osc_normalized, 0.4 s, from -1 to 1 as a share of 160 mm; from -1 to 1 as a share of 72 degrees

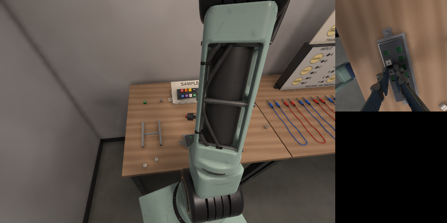R 259 -166 42, 0 1 -100, 97 -24 0, 15. Base. Camera -8 109 665, 61 -22 -77, -34 -94 0

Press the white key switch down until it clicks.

[-0.001, 0.001, -0.006, 0.000, 0.000, 0.000, 0.64, 0.000, 0.000, 0.000]
